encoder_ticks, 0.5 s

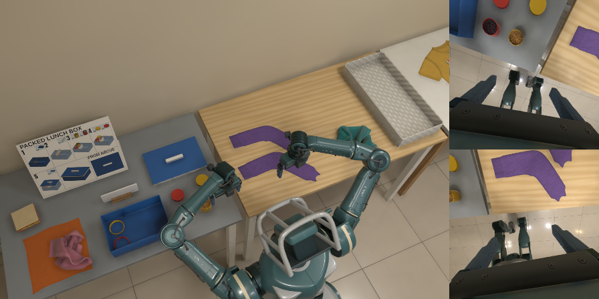R joints 151 48 -118 108 -48 98 -127, 353 -220 1111, 0 0 -100, 0 -100 0, 110. L joints 117 25 -91 96 -64 98 -107, 411 63 1049, 0 0 -100, 0 -100 0, 110. Torso joints 301. Base. Camera -235 428 2601, 46 -26 -85, -51 -86 -1
3766,2595,702,3282,1503,3164,606,110,3381,2331,1015,3143,1318,3159,830,110,301,0,0,2048

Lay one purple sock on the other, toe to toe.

3766,2595,702,3282,1503,3164,606,110,3381,2331,1015,3143,1318,3159,830,110,301,29,-72,2018
